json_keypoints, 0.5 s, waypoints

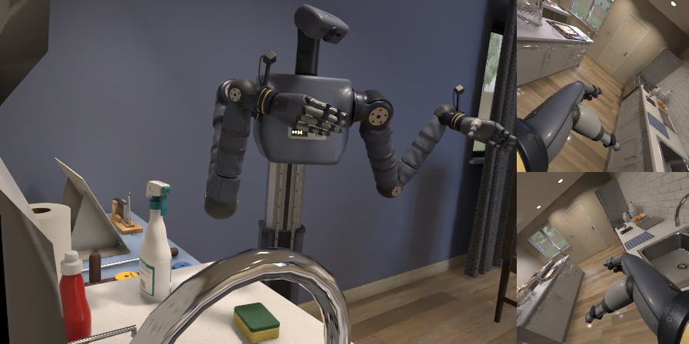R 440 -37 503, -3 94 -33, 100 6 7, 96, tips 15 -12 123, 21 106 124, 4 106 125, -13 107 122, -28 104 102. L 224 545 468, 86 -37 -34, -38 -92 4, 96, tips 15 12 123, 21 -106 124, 4 -106 125, -13 -107 122, -28 -104 102. Base. Camera 1358 -355 535, -97 17 -17, 16 99 7
{"right": {"points": [444.0, -149.9, 542.6, 382.3, -40.2, 498.8, 497.8, -33.3, 506.9], "thumb": [14.9, -12.0, 123.1], "index": [21.1, 105.6, 124.2], "middle": [3.9, 106.3, 125.3], "ring": [-12.6, 106.7, 121.6], "little": [-28.1, 104.4, 102.2]}, "left": {"points": [119.8, 589.6, 508.7, 201.4, 491.5, 470.2, 245.6, 598.6, 465.7], "thumb": [15.0, 12.0, 123.1], "index": [21.1, -105.6, 124.2], "middle": [4.0, -106.2, 125.3], "ring": [-12.6, -106.9, 121.5], "little": [-28.2, -104.4, 102.2]}, "base": [0.0, 0.0, 0.000]}

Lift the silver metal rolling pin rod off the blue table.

{"right": {"points": [440.9, -150.7, 543.7, 379.4, -40.9, 499.8, 494.9, -34.2, 508.2]}, "left": {"points": [117.3, 589.0, 509.1, 199.0, 490.9, 470.8, 243.2, 598.1, 466.3]}, "base": [-0.6, 0.0, -0.105]}
